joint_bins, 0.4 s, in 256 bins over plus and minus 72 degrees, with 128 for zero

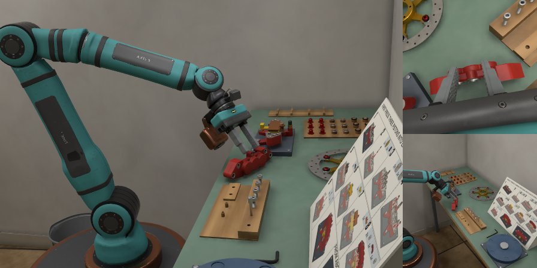R joints -5 -23 135 -40 44 -113, 510 -58 74, 52 -40 -76, -61 -79 0, 38. Camera 550 -1178 505, -15 94 -32, 99 12 -9

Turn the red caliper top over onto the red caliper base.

142 139 113 173 154 86 255
